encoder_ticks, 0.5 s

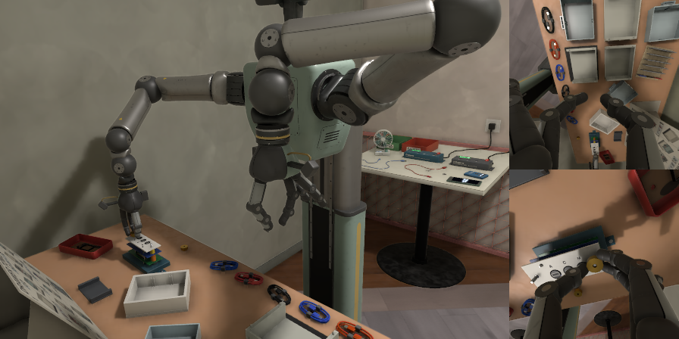R joints 96 55 -122 105 -64 -3 -127, 474 -336 94, -1 0 -100, -9 -100 0, 18, tips 0 -17 144, 23 12 145, 0 19 146, -23 93 137. L joints 144 60 -130 127 -82 24 -30, 414 323 345, 1 1 -100, 100 0 1, 18, tips 0 18 145, 23 -103 129, 0 -17 147, -23 -103 129. Torso joints 811. Base. Camera 814 805 645, -57 -76 -30, -79 61 -5
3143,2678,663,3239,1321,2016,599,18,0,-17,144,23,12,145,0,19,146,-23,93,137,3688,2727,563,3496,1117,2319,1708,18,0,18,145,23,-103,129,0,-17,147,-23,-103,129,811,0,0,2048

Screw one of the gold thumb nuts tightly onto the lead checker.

3077,2682,758,3224,1272,1991,1331,2,0,-9,141,23,9,144,0,9,143,-23,84,143,3687,2727,563,3496,1118,2317,1709,18,0,19,144,23,-102,128,0,-18,146,-23,-102,128,812,0,0,2048
